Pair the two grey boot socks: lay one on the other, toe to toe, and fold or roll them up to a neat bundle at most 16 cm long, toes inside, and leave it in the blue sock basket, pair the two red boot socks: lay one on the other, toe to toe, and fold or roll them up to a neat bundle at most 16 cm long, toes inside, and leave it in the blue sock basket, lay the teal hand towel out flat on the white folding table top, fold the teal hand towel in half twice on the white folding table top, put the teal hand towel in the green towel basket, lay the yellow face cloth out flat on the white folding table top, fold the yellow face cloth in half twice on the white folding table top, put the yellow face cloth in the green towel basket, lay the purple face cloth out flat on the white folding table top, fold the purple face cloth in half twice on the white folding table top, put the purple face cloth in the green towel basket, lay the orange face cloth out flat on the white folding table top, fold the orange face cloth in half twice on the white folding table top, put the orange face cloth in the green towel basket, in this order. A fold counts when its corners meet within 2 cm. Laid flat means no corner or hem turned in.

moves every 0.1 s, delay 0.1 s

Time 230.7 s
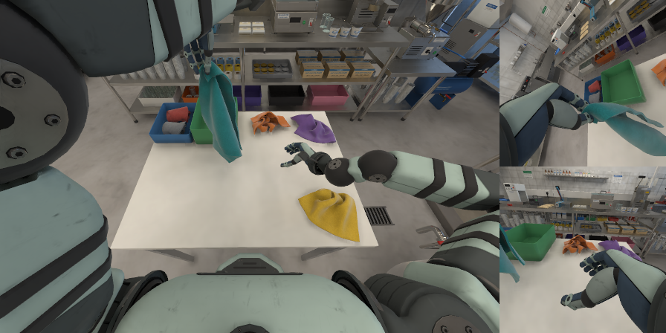C556 R528616341433571524534500594060t513503605i518575606m503575606r489576602e611568276 L470550358499600500557500418001t509469605i518456606m506454606r489461603e464509269 E500556

hold
hold
hold
hold
hold
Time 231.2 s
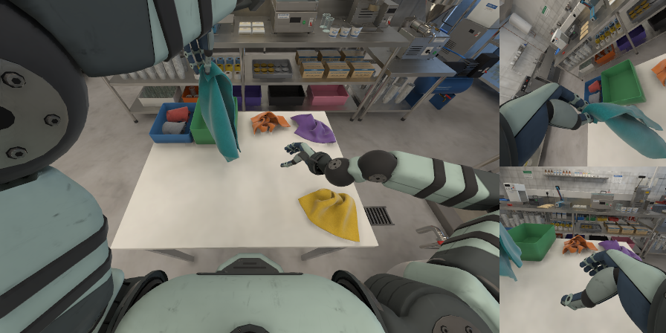C556 R528616341433571524534500594060t513503605i518575606m503575606r489576602e611568276 L470550358499600500557500418001t509469605i518456606m506454606r489461603e464509269 E500556

hold
hold
hold
hold
hold
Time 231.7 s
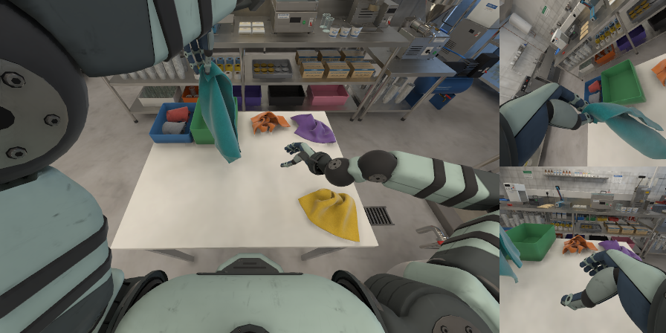C556 R528616341433571524534500594060t513503605i518575606m503575606r489576602e611568276 L470550358499600500557500418001t509469605i518456606m506454606r489461603e464509269 E500556

hold
hold
hold
hold
hold
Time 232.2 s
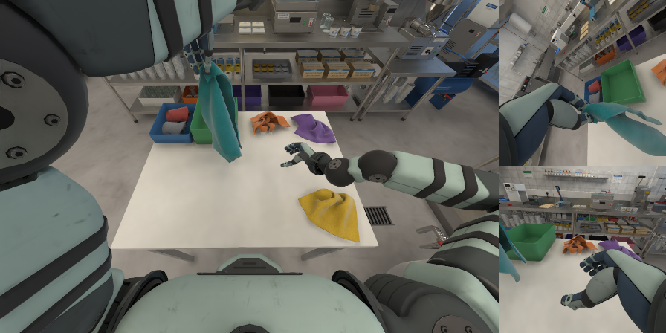C556 R528616341433571524534500594060t513503605i518575606m503575606r489576602e611568276 L470550358499600500557500418001t509469605i518456606m506454606r489461603e464509269 E500556

hold
hold
hold
hold
hold
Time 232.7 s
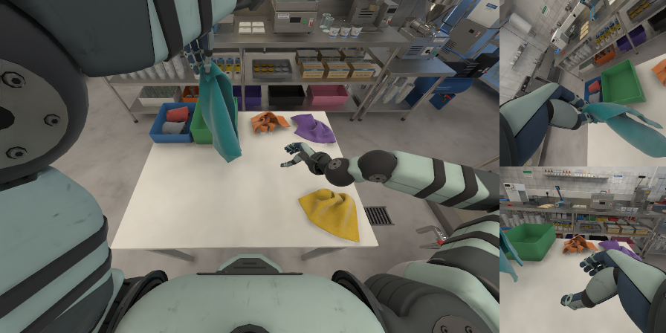C556 R528616341433571524534500594060t513503605i518575606m503575606r489576602e611568276 L470550358499600500557500418001t509469605i518456606m506454606r489461603e464509269 E500556

hold
hold
hold
hold
hold
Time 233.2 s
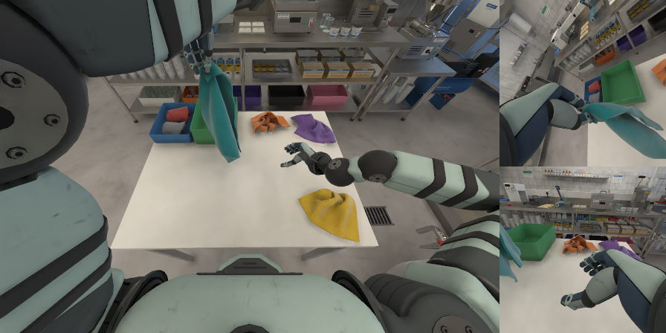C556 R528616341433571524534500594060t513503605i518575606m503575606r489576602e611568276 L470550358499600500557500418001t509469605i518456606m506454606r489461603e464509269 E500556

hold
hold
hold
hold
hold
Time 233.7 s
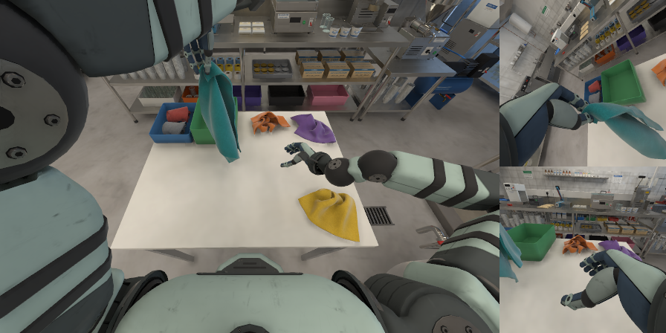C556 R528616341433571524534500594060t513503605i518575606m503575606r489576602e611568276 L470550358499600500557500418001t509469605i518456606m506454606r489461603e464509269 E500556

hold
hold
hold
hold
hold
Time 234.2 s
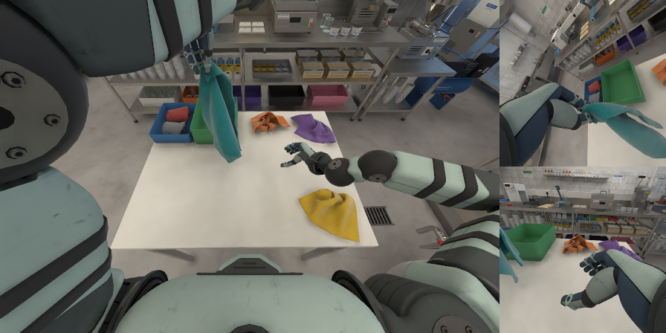C556 R528616341433571524534500594060t513503605i518575606m503575606r489576602e611568276 L470550358499600500557500418001t509469605i518456606m506454606r489461603e464509269 E500556

hold
hold
hold
hold
hold
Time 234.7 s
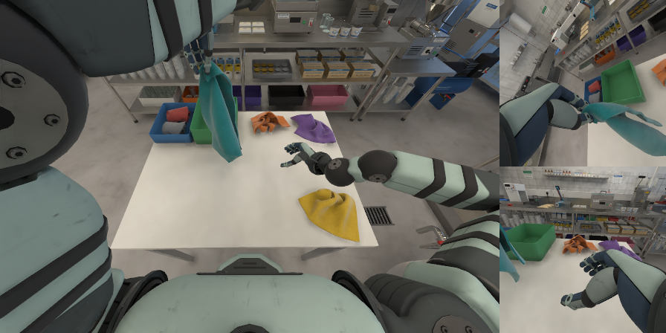C556 R528616341433571524534500594060t513503605i518575606m503575606r489576602e611568276 L470550358499600500557500418001t509469605i518456606m506454606r489461603e464509269 E500556

hold
hold
hold
hold
hold
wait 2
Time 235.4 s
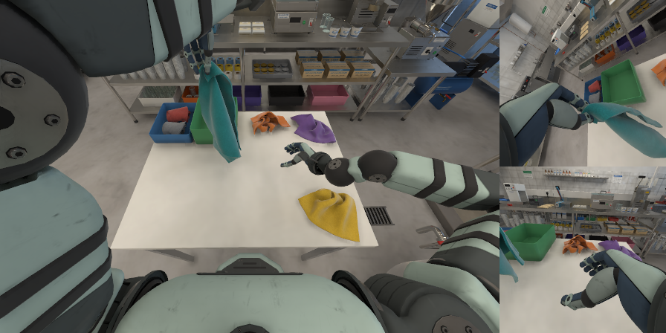C556 R528616341433571524534500594060t513503605i518575606m503575606r489576602e611568276 L470550358499600500557500418001t509469605i518456606m506454606r489461603e464509269 E500556

hold
hold
hold
hold
hold
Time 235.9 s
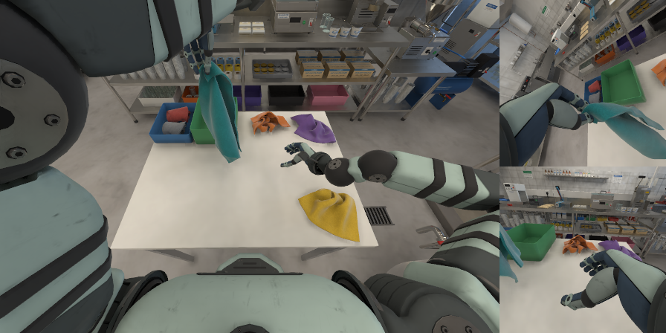C556 R528616341433571524534500594060t513503605i518575606m503575606r489576602e611568276 L470550358499600500557500418001t509469605i518456606m506454606r489461603e464509269 E500556

hold
hold
R496500500500501501500t500501500m500499500r500498500
R492501500500502502500t500505500i500496500m500495500r500495500
R486502502501503503500i500493500r500495500
R481503504502505504500t500505500i500491500m500495500r500495500
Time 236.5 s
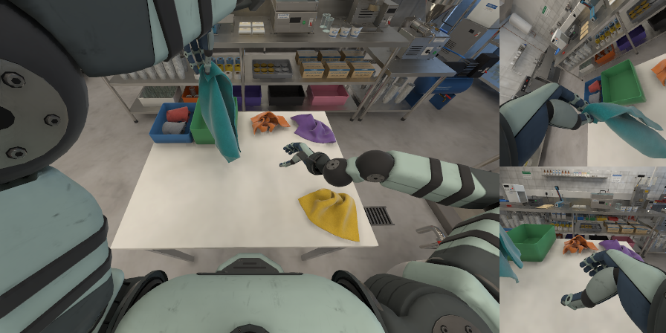C556 R526617341433570525535500594058t513504605i518575606m503574606r489574602e610568278 L469550358499600500557500418001t509469605i518456606m506454606r489461603e464509269 E500556

R476504506503506505500t500504500i500496500m500495500r500495500
R473505506503507505500t500504500i500496500m500495500r500495500
R472506506503507506500t500504500
R472506506503507506500t500508499i500494499m500498499e474513526
R472506506503507506500t499500500i500499500
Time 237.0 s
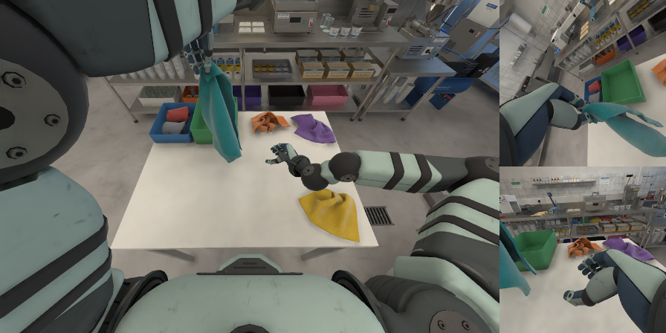C556 R514619345430562535545500589043t513511605i518566606m503566606r489567602e601570291 L470550358499600500557500418001t509469605i518456606m506454606r489461603e464509269 E500556

R472505506504507506500t499500500i500501500
R473504505503507506500t500498500
R478504504502506505500
R483502502502504504500
R490501501502502502500
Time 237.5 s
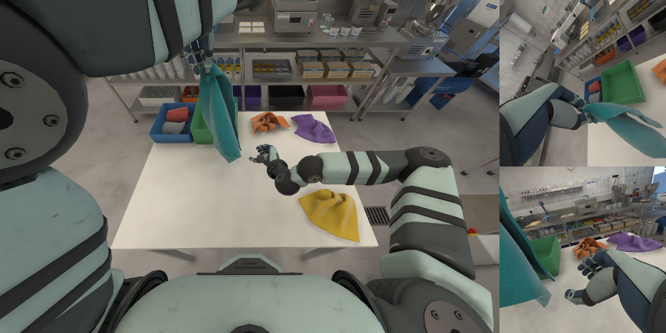C556 R501622349429552547555501583040t512513604i518566605m503566605r489566602e586578303 L470551358499600500557500418001t509469605i518456606m506454606r489461603e464509268 E500556

hold
hold
hold
hold
hold
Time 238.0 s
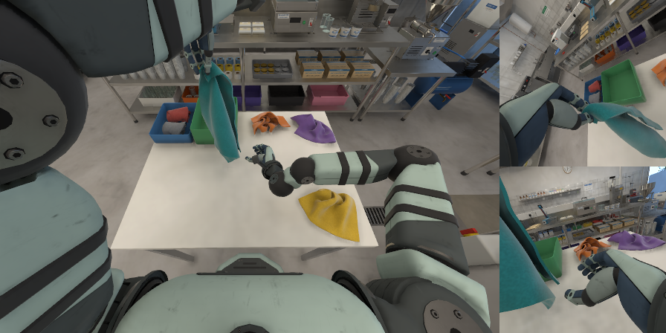C556 R499623350429550549557500582040t513513604i518566605m503566605r489566602e584578304 L470550358499600500557500418001t509469605i518456606m506454606r489461603e464509268 E500556

hold
hold
hold
hold
hold
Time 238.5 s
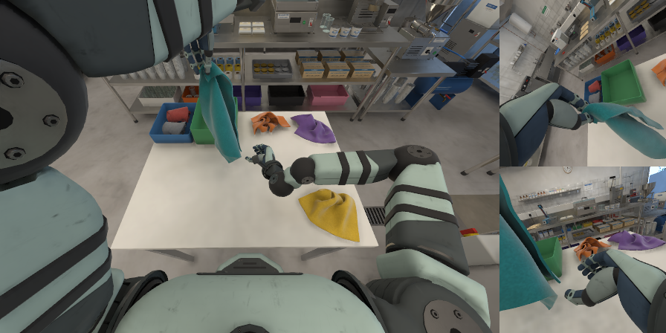C556 R499623350429550549557500582040t513513604i518566605m503566605r489566602e584578304 L470550358499600500557500418001t509469605i518456606m506454606r489460603e464509268 E500556

hold
hold
hold
hold
hold
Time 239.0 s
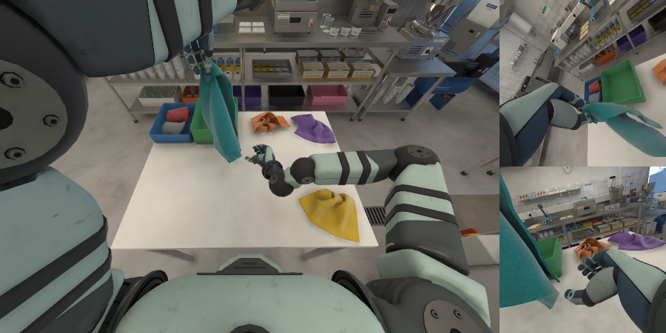C556 R499623350429550549557500582040t513513604i518566605m503566605r489566602e584578304 L470550358499600500557500418001t509469605i518456606m506454606r489461603e464509268 E500556

hold
hold
hold
hold
R499499501500499500500
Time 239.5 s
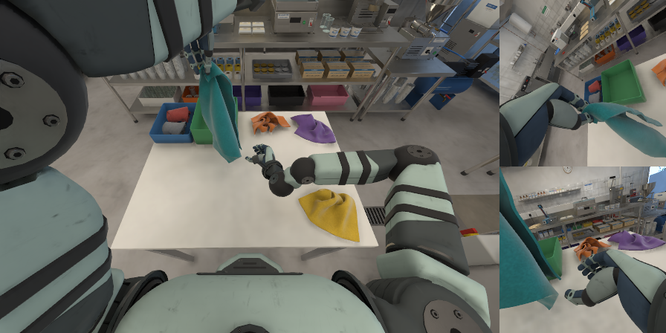C556 R499623350429550549557500582040t513513604i518566605m503566605r489566602e584578304 L470550358499600500557500418001t509469605i518456606m506454606r489461603e464509268 E500556

R499499504500497500500
R501499509500494500500
R502499514500491500500
R501498517501488500500
R499499517501487500500
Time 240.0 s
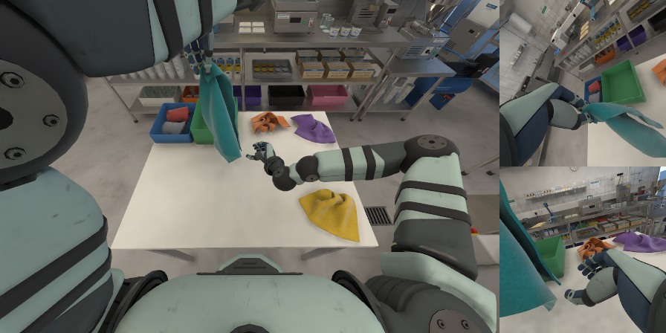C556 R499623353425550543550501587040t513513604i518566605m503566605r489566602e585569303 L470550358499600500557500418001t509469605i518456606m506454606r489461603e464509268 E500556

R497499516501487500500
R496499515501487500500
R495499513500489500500
R493500511500492500500
R490500508
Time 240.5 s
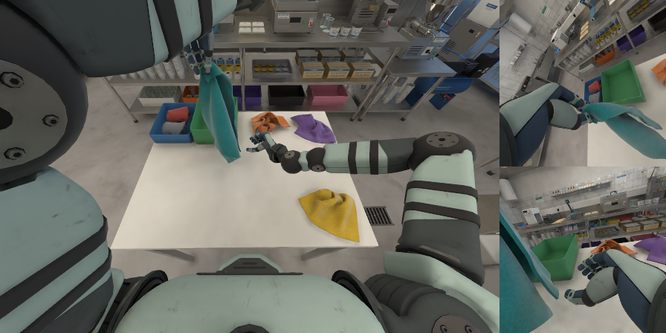C556 R497623361417550525529500596040t513513604i518566605m503566605r489566602e587566302 L470550358499600500557500418001t509469605i518456606m506454606r489461603e464509268 E500556

R487501506500499500500
R484501504
R482501502
R482501500
R483501499
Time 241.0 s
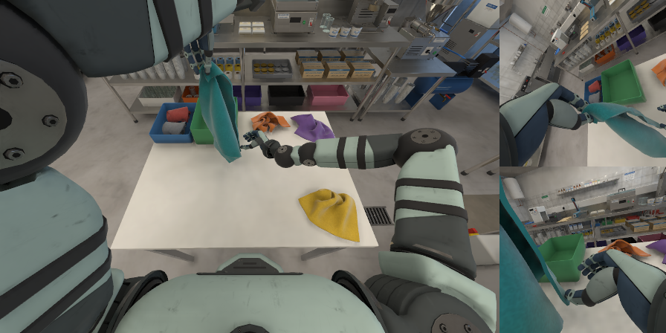C556 R491624365416550522526500597040t513513604i518566605m503566605r489566602e581567305 L470550358499600500557500418001t509469605i518456606m506454606r489460603e464509268 E500556

R488501498
R492500498
R496499499
R498499499
hold
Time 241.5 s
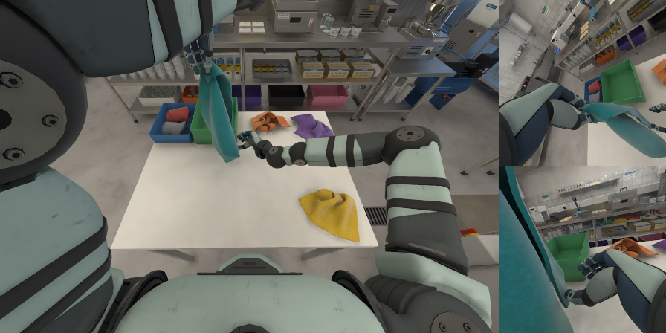C556 R485624365416550522526500597040t513513604i518566605m503566605r489566602e576567308 L470550358499600500557500418001t509469605i518456606m506454606r489460603e464509268 E500556

hold
hold
hold
hold
hold
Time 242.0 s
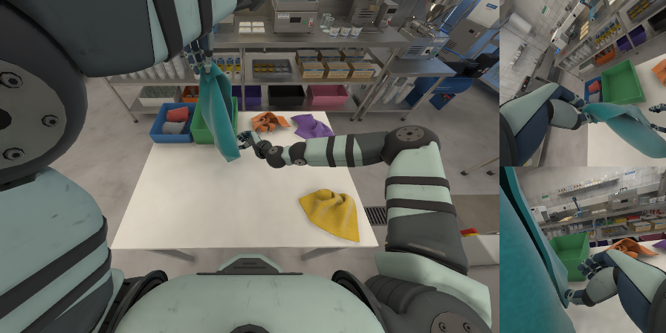C556 R485624365416550522526500597040t513513604i518566605m503566605r489566602e576567308 L470550358499600500557500418001t509469605i518456606m506454606r489460603e464509268 E500556

hold
hold
hold
hold
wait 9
Le498503507
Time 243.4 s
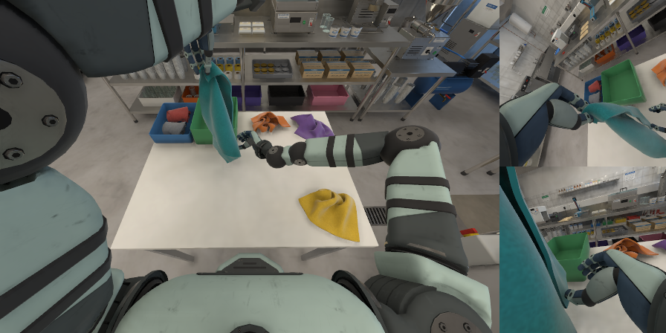C556 R485624365416550522526500597040t513513604i518566605m503566605r489566602e576567308 L470550358499600500557500418001t509469605i518456606m506454606r489461603e464509268 E500556

Le496504511
Le495504512
Le496504512
R501499499 L500500498
R502499499
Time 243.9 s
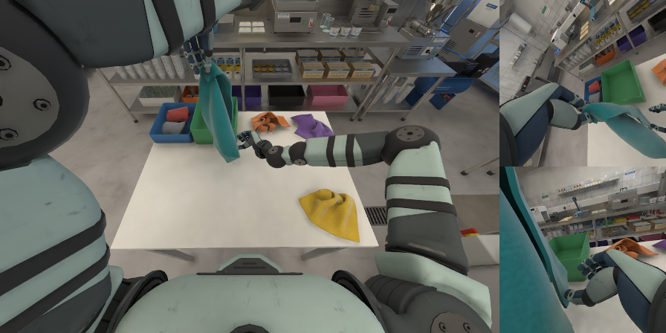C556 R485624365416550522526500597040t513513604i518566605m503566605r489566602e576567307 L470550358500600500557500418001t509469605i518456606m506454606r489460603e462510272 E500556

R505499498500501500500 L499501498
R508499498500502500500 L499502498
R510500498500502500500 L499503498
R511500497500502500500 L499503498
R511500496500502500500 L500502499
